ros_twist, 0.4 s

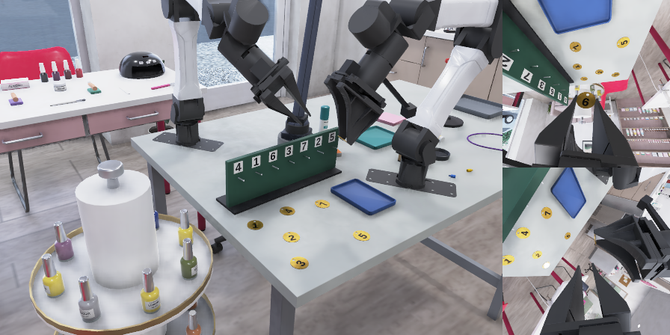R 266 80 202, 12 80 -59, -47 57 67, 20. L 238 167 163, 44 -43 -79, 81 57 15, 31. Camera 997 268 474, -83 -33 -46, -38 93 1

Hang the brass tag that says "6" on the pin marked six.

right_twist: {linear: {x: -0.040, y: 0.070, z: 0.012}, angular: {x: 0.04, y: 0.01, z: 0.06}}
right_gripper: {position: 0.020}
left_twist: {linear: {x: 0.002, y: 0.010, z: 0.047}, angular: {x: -0.03, y: -0.28, z: -0.37}}
left_gripper: {position: 0.028}
